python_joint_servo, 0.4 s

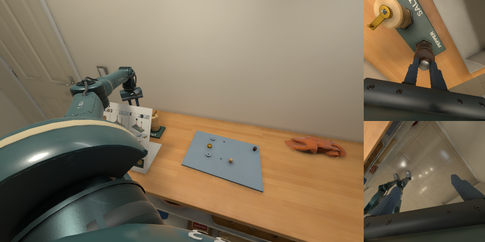R joints 135 4 110 78 41 82 110, 389 -547 1253, 0 0 -100, 0 -100 0, 110. L joints 76 77 -78 34 -90 86 -150, 345 742 1029, 0 0 -100, -96 29 0, 24. Torso joints 500. Base. Head 47 37. Camera 88 62 1442, 55 58 -60, 73 -68 0
right.servo_j([2.348, 0.069, 1.920, 1.354, 0.719, 1.438, 1.923])
right.gripper.move(0.110)
left.servo_j([1.318, 1.340, -1.362, 0.601, -1.567, 1.502, -2.611])
left.gripper.move(0.024)
torso.move(0.500)
base.move(0.000, 0.000, 0.000)
head.move(0.819, 0.645)

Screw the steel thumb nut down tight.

right.servo_j([2.348, 0.070, 1.920, 1.353, 0.719, 1.439, 1.923])
left.servo_j([1.305, 1.338, -1.343, 0.600, -1.576, 1.503, -1.826])
left.gripper.move(0.039)
head.move(0.817, 0.645)
